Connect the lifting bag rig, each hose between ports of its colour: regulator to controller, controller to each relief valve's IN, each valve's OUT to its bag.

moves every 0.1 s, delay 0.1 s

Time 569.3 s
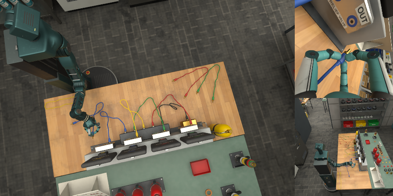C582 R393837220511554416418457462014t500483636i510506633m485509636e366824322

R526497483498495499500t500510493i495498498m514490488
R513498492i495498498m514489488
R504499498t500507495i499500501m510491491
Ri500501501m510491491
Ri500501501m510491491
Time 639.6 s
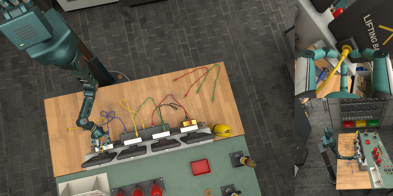C582 R418806201521535409420453463035t500474636i523513637m478513636e399789312

R497489513
R493481527500502500500
R487476540502504499500
R478484545505511497500
R470496541507518494500
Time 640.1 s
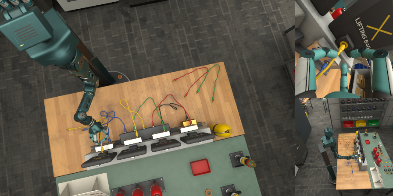C582 R414799212519536409418454465035t500474636i523513637m478513636e399790321

R465509531509523493500
R463518521509524494500
R461527514509524495500
R459533509510524496500
R458537505510523497500
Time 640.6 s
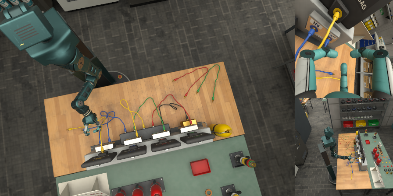C582 R394805228488550414406467494035t500474636i523513637m478513636e403790336

R459539503509522497500
R459540502508522497500
R460540502508522497500
R460539501507523496500
R459539500507524495500
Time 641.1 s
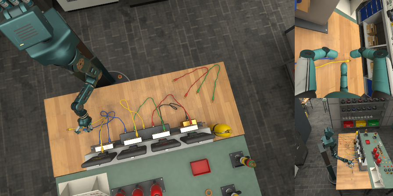C582 R371827230459565436409472529035t500474636i523513637m478513636e403790333

R459539499507525495500
R459539499508525495500
R459539500508525496500
R461538501507524496500
R468531502506519497500
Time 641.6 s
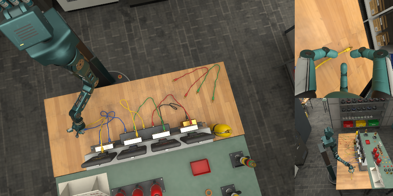C582 R348849231443576469428473564035t500474636i523513637m478513636e397790319

R476521502505513498500
R488510502503507499500
hold
R501500500
hold
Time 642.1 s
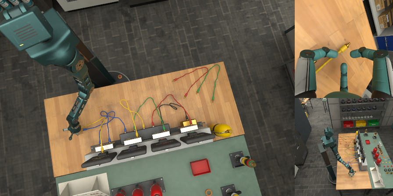C582 R337859232441580487443470576035t500474636i523513637m478513636e391788309

R499501499
R491510498
R483519496
R481521496
R484518497499500500500
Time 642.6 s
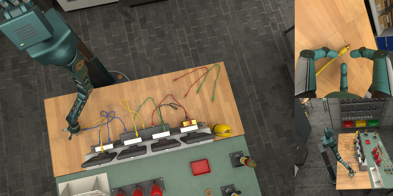C582 R333863232441580487443470576035t500474636i523513637m478513636e388787305

R489513498
R494508499
hold
hold
R500501501
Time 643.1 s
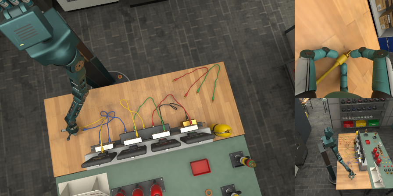C582 R328869230441579486443470576035t500474636i523513637m478513636e383784299

hold
Rt500502501i497499500m502499501
R500502501t500507500i493496500m507496500
R501502502t500506500i495497500m505497500
R501503501t500502499i496498498m504498498
R500503500t500503498i494496496m506497496
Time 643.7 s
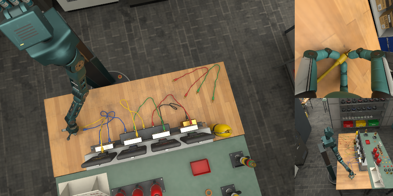C582 R328870231441580487443470576023t500480636i518510637m483510636e383784299

R500503500t500504497i492496495m507496495
hold
Rt500504498
Ri498499500m506497498
R500499500t500504498
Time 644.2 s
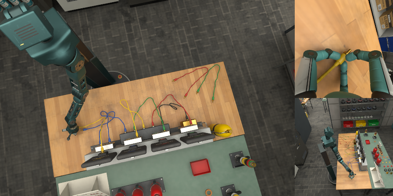C582 R328870231441580487443470576016t500481635i512507632m485509634e382784299

R500494500
R500489500t500503498i500500501m504497497
R500486501t500503499i502501502m503498497
R500486501m503497497
R500488500m503497497
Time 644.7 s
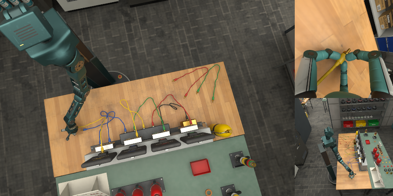C582 R328865231441580487442470576016t500482635i512507634m485508635e384785302

R500487500t500502499m503497497
R500486499
R500491500
hold
hold
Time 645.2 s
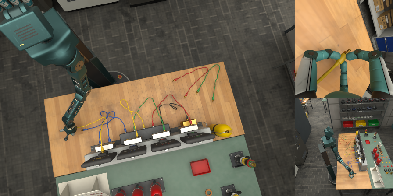C582 R328859231441580487442470576017t500482635i513508634m485509635e386786304

hold
R501486496498498504500t500503498i498499499m505496496
R502470493496495508500t500505497i496497497m507495494
R506455493493492512500m508494494
R510445493492490515500t500508497i494497497m510493493
